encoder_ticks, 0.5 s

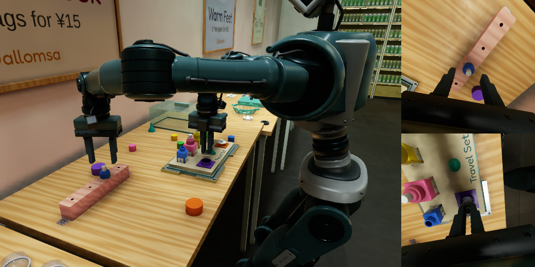R joints 86 -7 -96 95 -95 85 6, 310 123 929, 0 0 -100, -99 -11 0, 10. L joints 101 55 -112 83 -83 79 -35, 511 366 952, -1 2 -100, 88 48 0, 51. Torso joints 417. Base. Camera -37 808 1283, 44 -82 -36, -88 -48 1
3023,1971,953,3129,973,3014,2113,10,3194,2677,776,2993,1105,2945,1647,51,417,0,0,2048

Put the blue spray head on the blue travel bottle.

3010,1970,938,3125,958,2999,2112,7,3189,2676,775,2992,1103,2940,1644,51,417,0,0,2048
